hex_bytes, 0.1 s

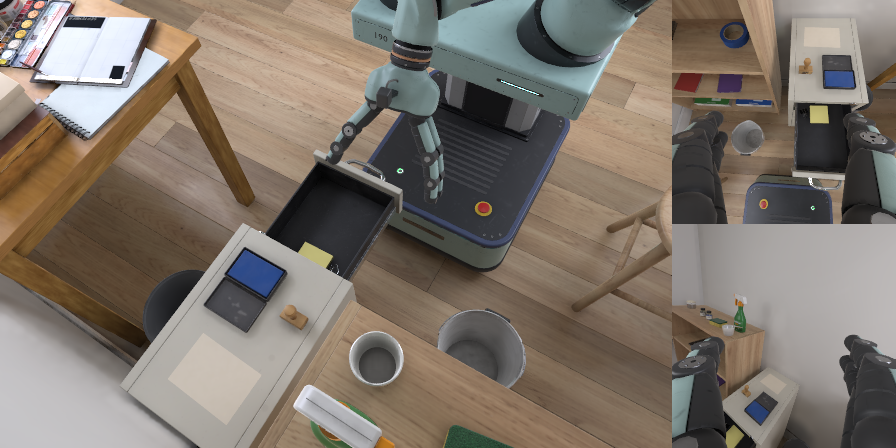R -295 444 625, -3 7 -100, -99 -13 2, 152, tips 0 -92 177, 15 90 178, -15 90 178. L 6 723 467, -25 82 -51, -90 0 44, 152, tips 0 92 177, 15 -90 178, -15 -91 178. Camera 1060, -9 89 45, 99 10 0

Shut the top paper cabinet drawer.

8008008008008008000008008008008008008008008008006E38818278017CC80C000800800800800800800800800800
